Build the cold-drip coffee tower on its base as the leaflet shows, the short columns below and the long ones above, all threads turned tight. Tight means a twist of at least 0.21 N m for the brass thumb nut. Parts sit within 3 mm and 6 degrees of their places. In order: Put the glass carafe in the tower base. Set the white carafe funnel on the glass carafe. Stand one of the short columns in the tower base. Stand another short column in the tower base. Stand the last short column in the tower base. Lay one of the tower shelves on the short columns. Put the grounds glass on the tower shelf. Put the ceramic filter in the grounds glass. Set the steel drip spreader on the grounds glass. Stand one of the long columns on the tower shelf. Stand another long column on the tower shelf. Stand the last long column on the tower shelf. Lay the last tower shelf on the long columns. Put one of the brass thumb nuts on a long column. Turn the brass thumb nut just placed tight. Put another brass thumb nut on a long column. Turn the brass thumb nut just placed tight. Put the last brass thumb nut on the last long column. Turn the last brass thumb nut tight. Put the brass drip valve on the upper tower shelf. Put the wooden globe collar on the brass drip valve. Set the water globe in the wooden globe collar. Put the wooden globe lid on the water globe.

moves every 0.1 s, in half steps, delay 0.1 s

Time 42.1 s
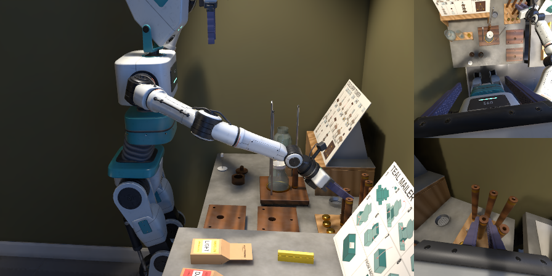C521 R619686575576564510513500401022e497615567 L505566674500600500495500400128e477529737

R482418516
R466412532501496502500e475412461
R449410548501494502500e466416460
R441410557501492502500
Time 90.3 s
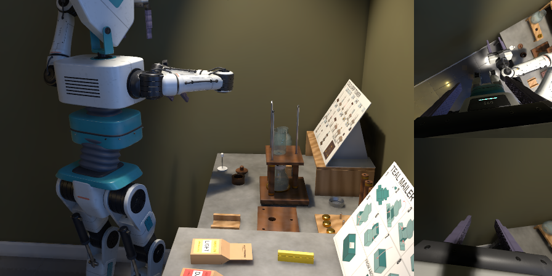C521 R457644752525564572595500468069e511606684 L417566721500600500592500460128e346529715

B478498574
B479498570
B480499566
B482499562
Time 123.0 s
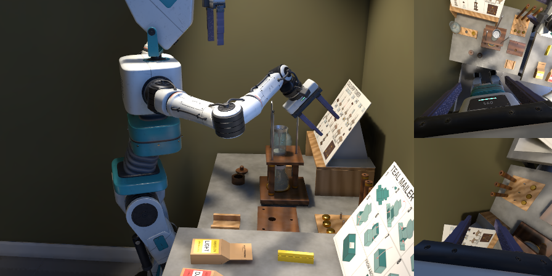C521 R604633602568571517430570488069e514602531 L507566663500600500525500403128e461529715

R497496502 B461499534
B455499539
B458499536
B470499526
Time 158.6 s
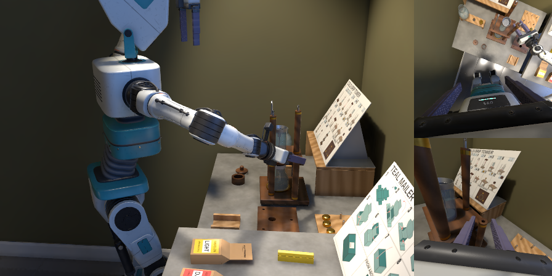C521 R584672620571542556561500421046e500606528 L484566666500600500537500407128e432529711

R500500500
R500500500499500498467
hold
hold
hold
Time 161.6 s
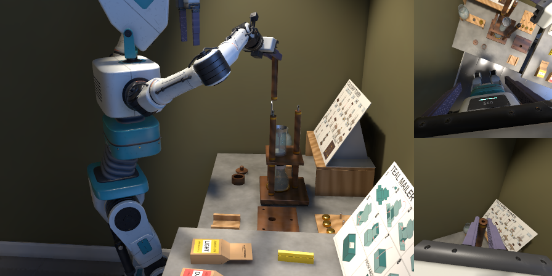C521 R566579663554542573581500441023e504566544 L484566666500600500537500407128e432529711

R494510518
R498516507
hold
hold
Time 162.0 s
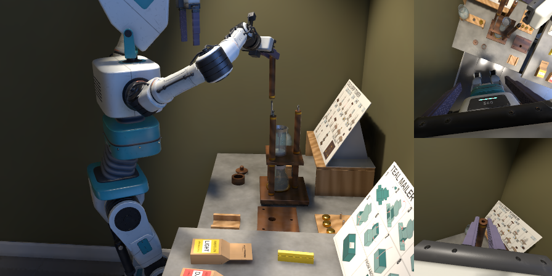C521 R565581665553542573581500441023e505566545 L484566666500600500537500407128e432529711

hold
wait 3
R500500500498500501500
R503504500497500502500
R503508500
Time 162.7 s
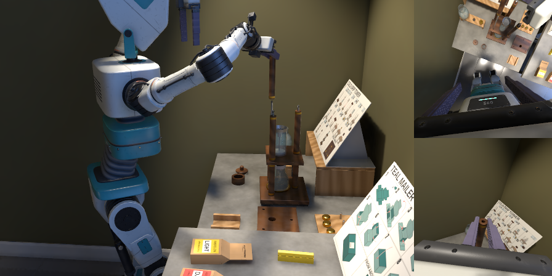C521 R565581665553543573581500441023e505565546 L484566666500600500537500407128e432529711

R500510500
R500510500
R500510500
R500510500
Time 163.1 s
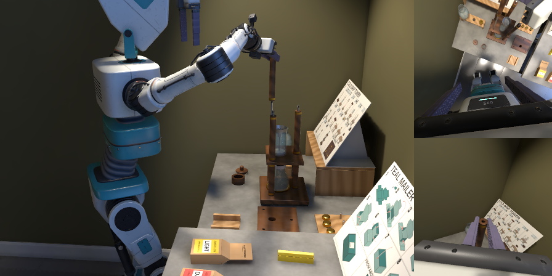C521 R566584665553544573581500441023e506566546 L484566666500600500537500407128e432529711

R500508500
R500508500
R500508500e497494500
R500508500e497494500
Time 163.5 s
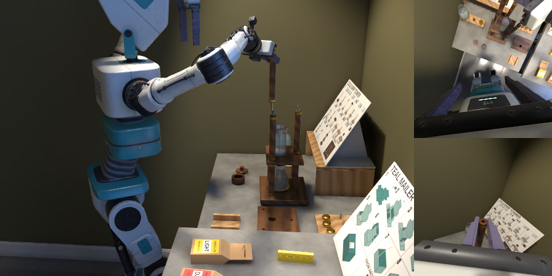C521 R566586665553543573581500441023e506566546 L484566666500600500537500407128e432529711

hold
hold
hold
R500526500
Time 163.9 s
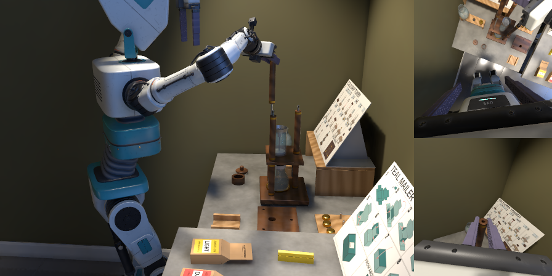C521 R566586665553544573581500441023e505566545 L484566666500600500537500407128e432529711

R500556500
R502580499
R500594500
R500600500
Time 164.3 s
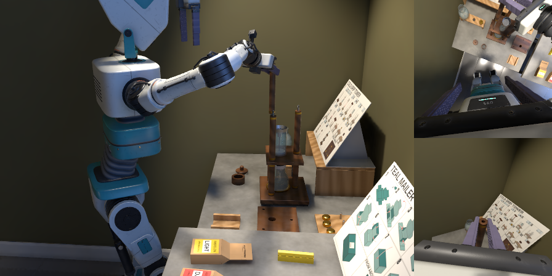C521 R566602665553543573581500441023e508572544 L484566666500600500537500407128e432529711

R500600500
R500598500
R500594500498500501500
R499578498
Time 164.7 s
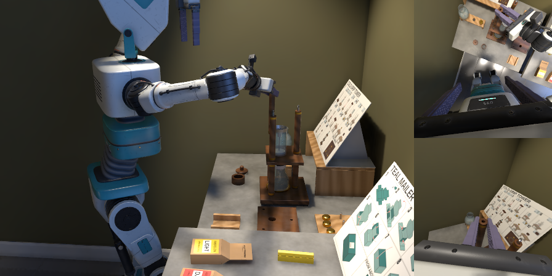C521 R566624665553544573581500441023e512583544 L484566666500600500537500407128e432529711

R499560498
R500540500
R500526500
R500514500
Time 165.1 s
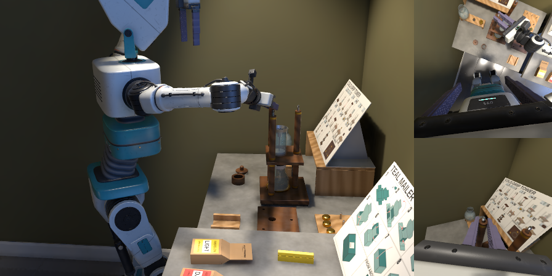C521 R565633665553544573581500441023e513589544 L484566666500600500537500407128e432529711

hold
hold
R500502500500500500514
hold
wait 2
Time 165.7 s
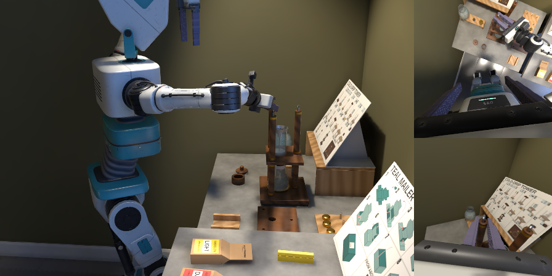C521 R565634665553544573581500441023e513589544 L484566666500600500537500407128e432529711

hold
hold
R500498500
hold
hold
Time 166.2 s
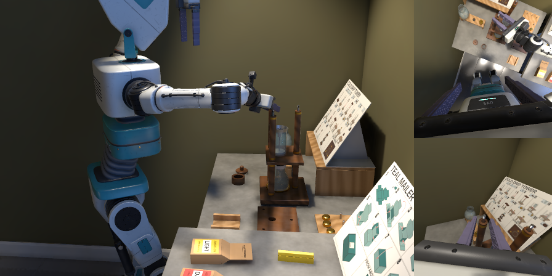C521 R566634665553544573581500441037e513589544 L484566666500600500537500407128e432529711

hold
R484492480
R468484456
R459486445
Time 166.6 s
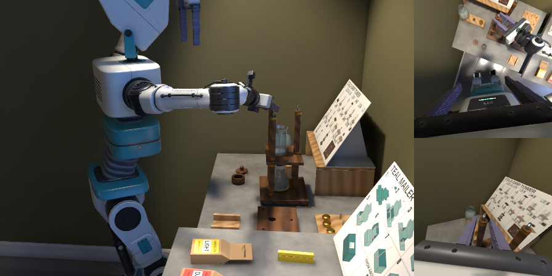C521 R562632661553544573581500441037e510589539 L484566666500600500537500407128e432529711

R455502446501502502500
R454532455510510503500
R456560463521518507500
R462564468530526509500
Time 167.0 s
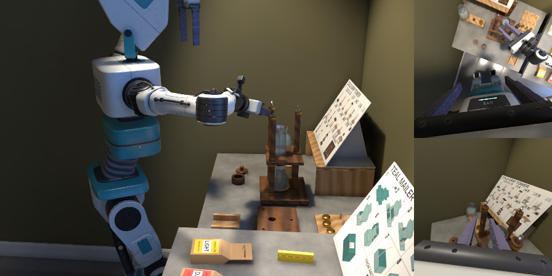C521 R552638651557540572576506436037e501597529 L484566666500600500537500407128e432529711

R468558469536530510500
R471554467541534511500
R472554458546538513532e497554505
R473554450548540513500
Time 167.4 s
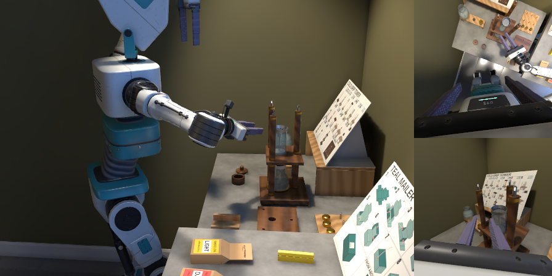C521 R546651642572525565556533424037e499610528 L484566666500600500537500407128e432529711

R478554443548540513500
R480554436548540513500
R484552431548540513500
R486550427547540514500
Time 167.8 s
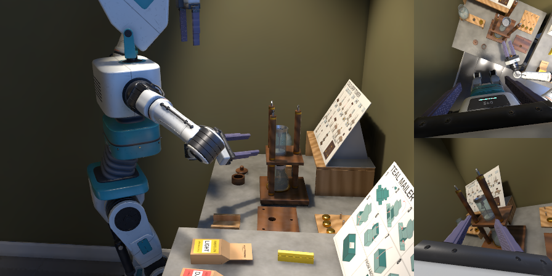C521 R541663629587512547529565430069e497623530 L484566666500600500537500407128e432529711

R488550423547542514500
R491550421546542513500
R492550419546540513500e488540514
R492550419547540514500e489532511
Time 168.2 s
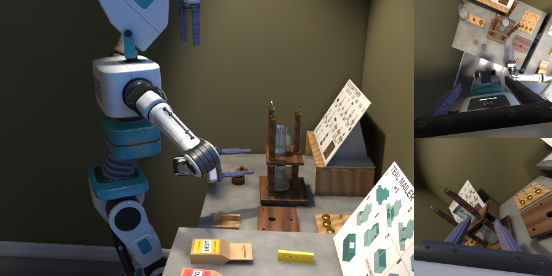C521 R538674612597509523503588452069e494633533 L484566666500600500537500407128e432529711

R491550418547542514500
R490552416545542515500
R489554415545540515500
R488558417537534512500
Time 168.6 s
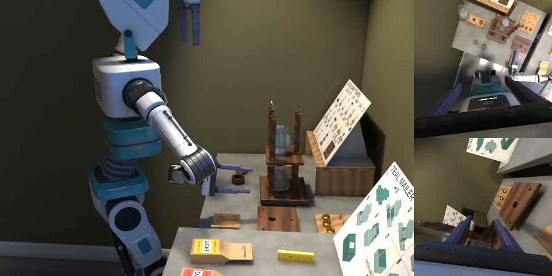C521 R536685593599516497483598488069e490638533 L484566666500600500537500407128e432529711

R492560425526524507500
R499560444514512504500
R508560468505504503500
R512556486501502502500e504516515
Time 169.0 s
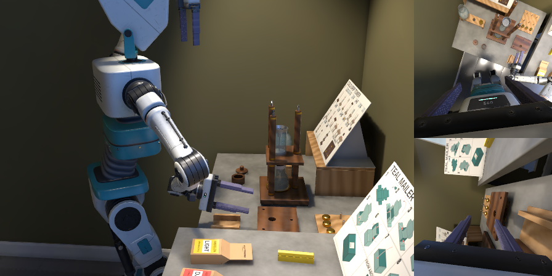C521 R536698581597521488480598503069e487639531 L484566666500600500537500407128e432529711

R512548496
R510532500
hold
R500502500
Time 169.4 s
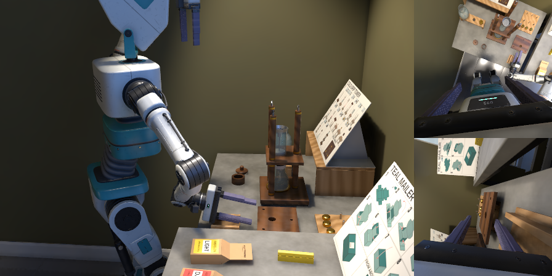C521 R538705580597520488480598503069e487642534 L484566666500600500537500407128e432529711

hold
hold
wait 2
R513502500
R526506497
